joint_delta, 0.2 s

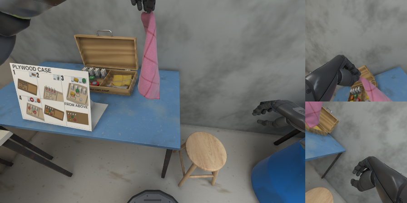R joints 44 118 -61 133 11 -9 88, 383 -402 190, 42 8 -91, 89 15 42, 15, tips 15 32 125, 21 62 125, 4 62 125, -13 62 122, -27 64 109. L joints 123 15 -74 95 50 -100 74, 526 4 502, 53 4 -85, -85 -7 -53, 0, tips 12 -42 124, 21 -49 125, 4 -49 125, -13 -47 122, -28 -49 110. Torso joints 251. Base. Head 0 42. Camera 112 -2 561, 69 0 -72, 0 -100 0

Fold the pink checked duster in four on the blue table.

R500500500500500500500501i500500500m500500500r500500500l500500500 L500501500500500500500500t505483493i498512495m501506497r500499500l500500500 B500500500
